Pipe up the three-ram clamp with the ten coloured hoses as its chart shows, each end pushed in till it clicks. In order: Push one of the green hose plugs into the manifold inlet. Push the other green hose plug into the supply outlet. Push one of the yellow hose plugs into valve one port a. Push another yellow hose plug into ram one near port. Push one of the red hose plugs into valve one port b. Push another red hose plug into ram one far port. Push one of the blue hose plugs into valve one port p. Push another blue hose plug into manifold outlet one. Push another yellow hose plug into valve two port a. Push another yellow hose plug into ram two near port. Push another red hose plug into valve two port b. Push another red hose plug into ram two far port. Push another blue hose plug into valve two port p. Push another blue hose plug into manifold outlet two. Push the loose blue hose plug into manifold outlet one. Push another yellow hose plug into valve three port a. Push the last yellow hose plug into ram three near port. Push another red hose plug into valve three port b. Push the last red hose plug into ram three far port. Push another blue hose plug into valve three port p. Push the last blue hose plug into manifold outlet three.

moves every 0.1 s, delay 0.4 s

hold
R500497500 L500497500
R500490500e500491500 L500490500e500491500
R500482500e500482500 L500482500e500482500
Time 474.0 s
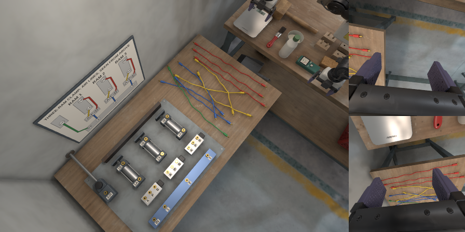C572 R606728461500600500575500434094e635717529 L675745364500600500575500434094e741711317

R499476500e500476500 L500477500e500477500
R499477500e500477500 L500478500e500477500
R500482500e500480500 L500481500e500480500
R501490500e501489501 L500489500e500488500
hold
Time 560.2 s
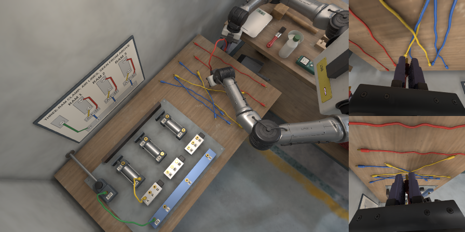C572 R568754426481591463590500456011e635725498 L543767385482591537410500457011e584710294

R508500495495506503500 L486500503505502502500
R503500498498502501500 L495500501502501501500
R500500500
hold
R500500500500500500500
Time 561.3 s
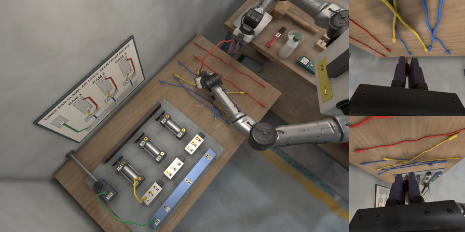C572 R575753421465582455579500438011e644726503 L530766387478582553407500463011e585717295

B529536534
B535541540
B540545544
B545548548
B549549550
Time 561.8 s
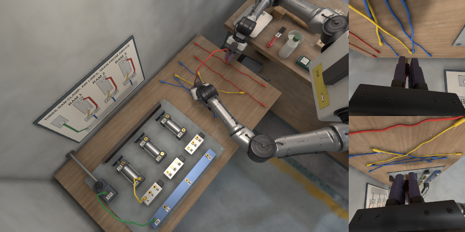C572 R559753397469582452584500446011e624726488 L517767359474582551411500455011e581717276

B551548551
B553546551
B553542550
B551538547
B548533543
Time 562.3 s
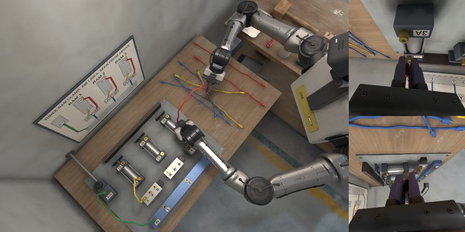C572 R529753348478582447592500461011e579726450 L494766303465582546420499440011e573717233

B543527538
B537522532
B529517525
B520511517
B511505509
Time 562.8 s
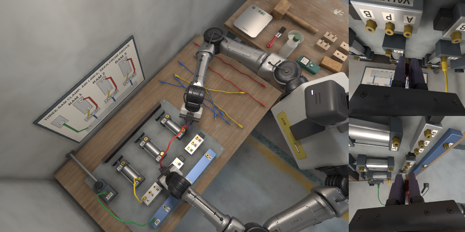C572 R506753304486582444597500476011e538726411 L479766254458582539431499428011e568717196

hold
hold
hold
hold
hold
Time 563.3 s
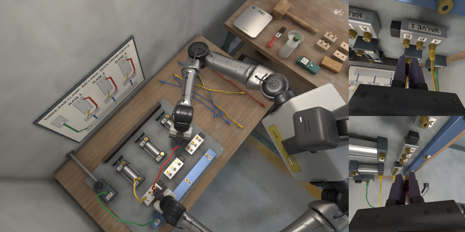C572 R500753293489582444598500480011e525726397 L476766241457582538434500425011e567717185

L499499500
hold
hold
hold
hold
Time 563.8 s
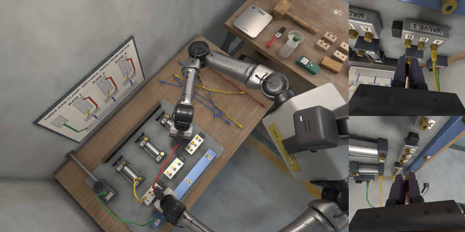C572 R501753293489582444598500480011e525726398 L476766242457582538434500425011e567717185

hold
hold
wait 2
R485502498 L499501501
R468505495 L498503502
R456506492 L497504502
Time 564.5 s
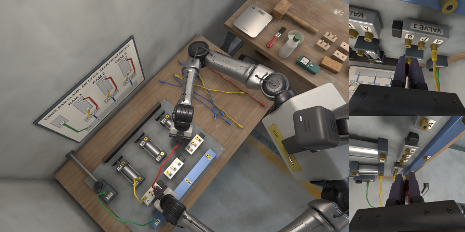C572 R501753293489582444598500480011e525726398 L476766242457582538434500425011e567717185

R451507492 L497504502
R449507492 L497504503
R449508491 L498505503
R448508491 L498504502
R448508491 L498504501
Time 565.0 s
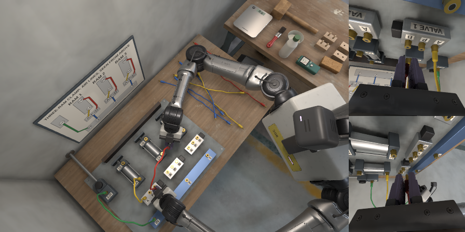C572 R482756290490582444598499481011e521728391 L475768242457582538434500425011e566718186

R449507491 L498503501
R449507490e485497461 L499503502
R449509489e486495456 L499503501
R449509488e487494450 L499503501
R456510486e489493447 L499503500
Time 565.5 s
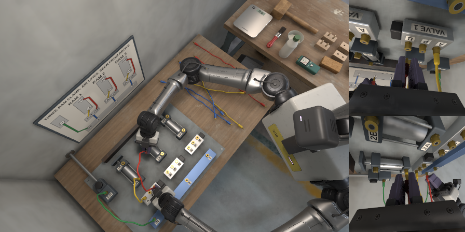C572 R455760285490582444598499481011e514730374 L474770243457582538434500425011e565719188

R465511484 L499503500
R479512486 L500502500
R491513489 L500503501
R498509495 L501502501
R500504498
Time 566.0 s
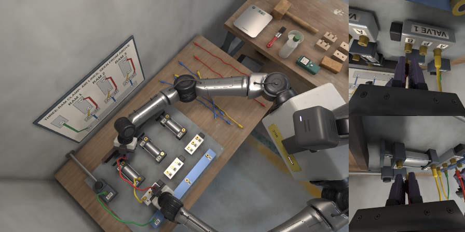C572 R433765278490582444598499481011e508727348 L473772244457582538434500425011e565720189

hold
hold
hold
hold
hold
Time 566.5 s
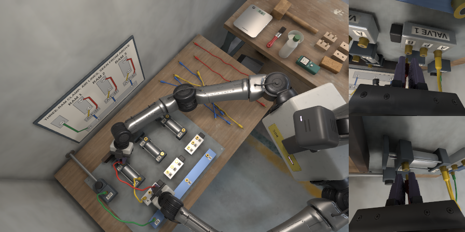C572 R432768276489582444598500480011e508727342 L473772244457582538434500425011e565720189

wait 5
R500503501 L500504500
R500506501 L499507500
R500508501 L500508500
R500507500 L500507500
R500508499 L500508499
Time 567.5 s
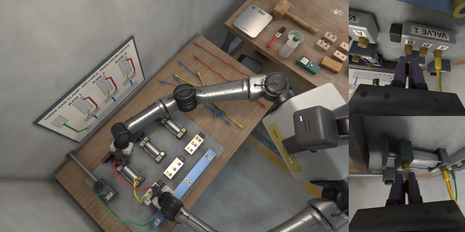C572 R432769276489582444598500481011e509727342 L473773244457582538434500425011e565721189

R500508499 L500508500
R500507501 L500507500
hold
hold
R500504500
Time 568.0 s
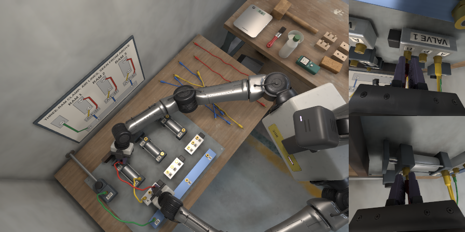C572 R432772276489582444598500481011e509729341 L473776244457582538434500425011e565723190

R500504501
R500508501 L501507499
R500512502 L501511499
R500515502 L502514498
R500516503 L502516498
R501516503
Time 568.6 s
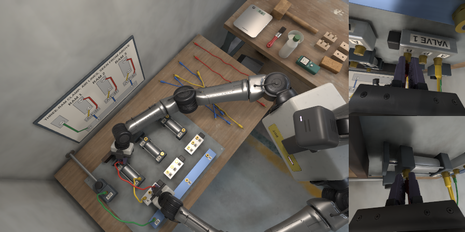C572 R432773276489581443598500481011e509729341 L473777244456581538434500425011e565724190

R501512504 L503511497
hold
R501511504 L503510497
R500505502 L502504498
R500499500 L501498499
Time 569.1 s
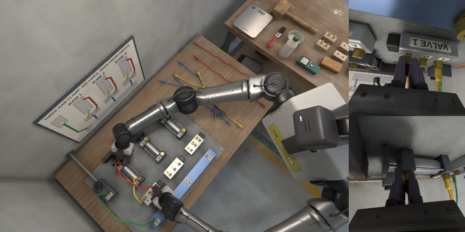C572 R432774276490581442598499482011e509730341 L473779244456580539433500425011e566725190

R500498500 L500496500
hold
hold
R500498500500500500510 L500497499501500500510
R500498500500500500508 L500497499501500500508
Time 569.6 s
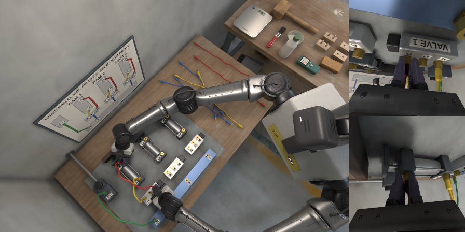C572 R432774276489582444598500481011e509730340 L473779244457582538434500425011e565725190

hold
L500498500
hold
hold
R501497506 L502499499
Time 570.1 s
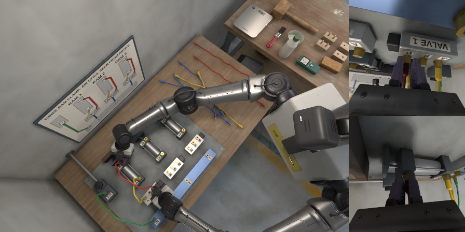C572 R432774276489582444598500480013e509730340 L473778244457582538434500425021e565724190

R503490515 L504497496e502494494
R509483528502500500500 L506495494
R518479537505500499500 L508493493
R527479542508500498500e505491558 L510491492
R534482543512500497500 L512488490
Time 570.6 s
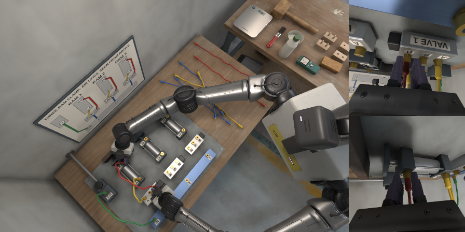C572 R433772278489582444598500480019e509729344 L474777243457582538434500425019e565723189

R537485542514500496500 L513487492
R538487542515500496500 L515486497
R539488543515499496500 L515486504
R540488543515499496500 L515486510
R540488543515500496500e515485536 L515488514
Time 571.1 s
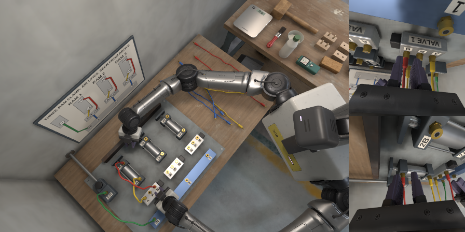C572 R448761301491592461598500480019e512725372 L480771239457582538434500425019e569720182

R540489542516500496500e515483533 L514490516
R539489541516500496500 L513490515
R538490540515500496500 L512492514e499492500
R529492530511500497500 L509494510e499492500
R514496515506500498500
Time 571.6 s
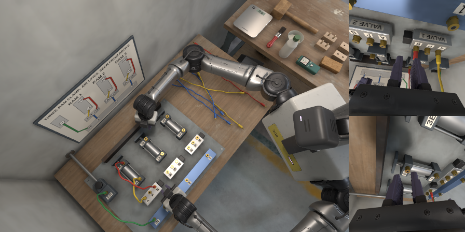C572 R469755324497599487598501480019e520718392 L488764245457582538434500425019e572715178

hold
L499499499
R500500500
B500500498
B500500492
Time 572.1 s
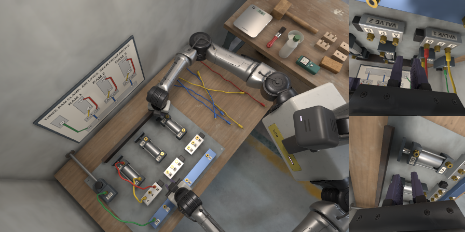C572 R478752334499600500598500480019e525714400 L491762248457582538434500425019e572712177

B500500483
B500500473
B500500464
B500500456
B500500448
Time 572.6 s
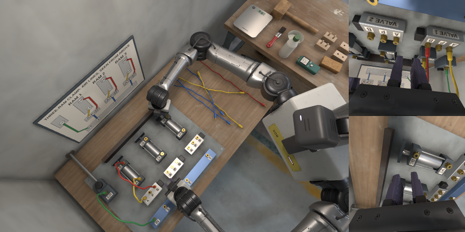C572 R480752338500600500597500477019e527714403 L489762253458582539432500427019e569712179

B500500441
B500500434
B500500429
B500500424
B500500420
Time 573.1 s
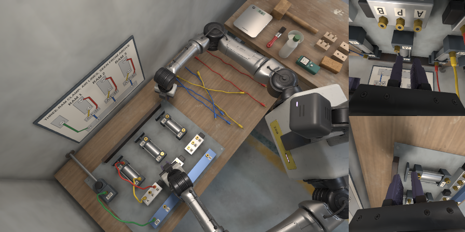C572 R488752362500600500592500462019e547714419 L484762276465582546421500439019e550712191

B500500417
B500500416
B500500415
B500500415
B500500417
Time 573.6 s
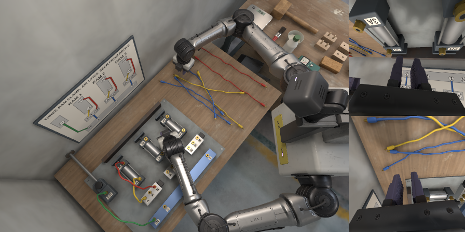C572 R516752403500600500576500435019e585714437 L486762322481582554406500466019e525712217

B500500420
B500500423
B500500428
B500500433
B500500439
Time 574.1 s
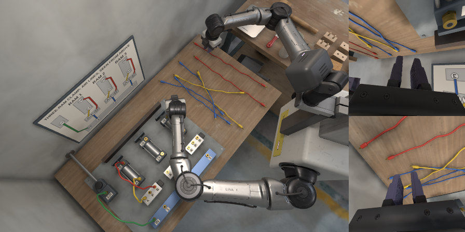C572 R554752432500600500553500415019e630714444 L501762364498582557400500496019e507712253

B500500447
B500500455
B500500462
B500500471
L500500500 B500500481
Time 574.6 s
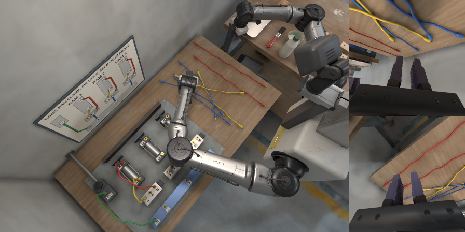C572 R584752445500600500535500406019e665714440 L518762389510582557401500516019e501712283

B500500490
hold
hold
hold
hold
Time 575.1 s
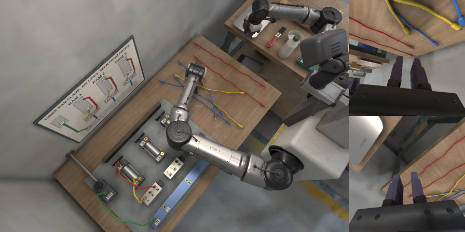C572 R599752449500600500526500403019e679714437 L528762400515582556403500526019e500712295

R499500500500499500516 L501500499499500500517
R493500498501495498500 L502501494496499501500
R485500496501489496500 L504502488492498502500
R478500494502485495500 L506504483489496503500
R476500493502483494500 L507504480487496504500
R476501492503482494500 L509504479486496503500
